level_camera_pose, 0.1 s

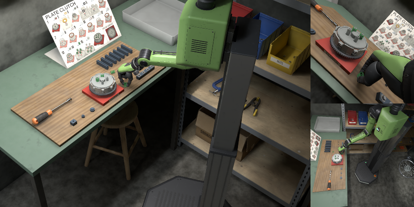R -99 1431 1652, 0 100 0, -88 0 48, 4, tips 15 32 124, 16 59 126, 7 44 69, -10 41 61. Base. Camera 2317, 3 69 73, 100 -4 0
R475858663500600500412500548004t500500500i500500500m500500500r500500500 B500500500

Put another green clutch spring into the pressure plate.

R475854663500600500413500549000t500506499i501493498
